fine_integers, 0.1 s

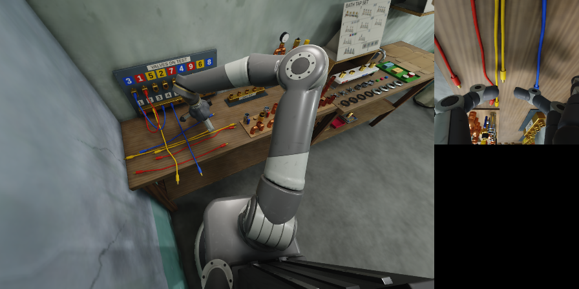R 576 133 60, 15 -27 -95, 94 33 5, 27, tips 0 -27 158, 30 125 157, 0 23 160, -30 125 157. Base. Camera 11 148 692, 56 -6 -83, -11 -99 0
57557,13268,5980,16552,23229,-2022,2673,0,-2655,15791,3034,12473,15664,0,2349,15963,-3034,12468,15677,0,0,0

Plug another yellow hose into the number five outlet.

57566,13278,5667,16488,23276,-1991,2686,0,-2644,15740,3034,12479,15657,0,2297,15916,-3034,12416,15731,-1,0,0
